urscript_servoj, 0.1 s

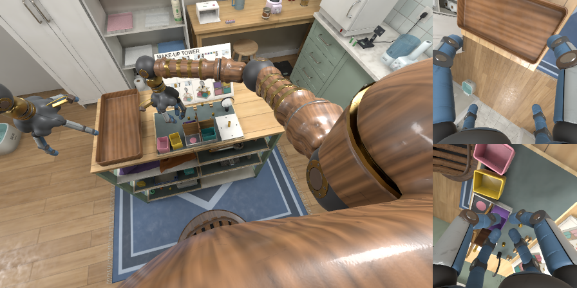R joints 22 67 -89 80 71 -99 90, 661 -59 999, -14 -15 -98, 86 -51 -5, 29, tips 0 -24 179, 24 0 179, 0 24 179, -24 0 179. L joints 69 70 -86 119 56 -89 101, 664 353 1161, 40 3 -91, -52 -81 -26, 195, tips 0 110 179, 110 0 179, 0 -110 179, -110 0 179. Torso joints 499. Camera 63 -24 1729, 44 -19 -88, -40 -91 0
servoj([0.3766, 1.1656, -1.5591, 1.4039, 1.2325, -1.7218, 1.5671]) # right
rq_move(217) # right
set_thumb([0.000, -0.024, 0.179]) # right
set_index([0.024, 0.000, 0.179]) # right
set_middle([0.000, 0.024, 0.179]) # right
set_ring([-0.024, 0.000, 0.179]) # right
servoj([1.1961, 1.2134, -1.4962, 2.0832, 0.9708, -1.5541, 1.7645]) # left
rq_move(0) # left
set_thumb([0.000, 0.110, 0.179]) # left
set_index([0.110, 0.000, 0.179]) # left
set_middle([0.000, -0.110, 0.179]) # left
set_ring([-0.110, 0.000, 0.179]) # left
set_torso([0.499])

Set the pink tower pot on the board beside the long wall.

servoj([0.3299, 1.1907, -1.5835, 1.4084, 1.2500, -1.7141, 1.3951]) # right
set_thumb([0.000, -0.025, 0.179]) # right
servoj([1.1963, 1.2121, -1.4982, 2.0837, 0.9686, -1.5532, 1.7651]) # left
set_torso([0.501])
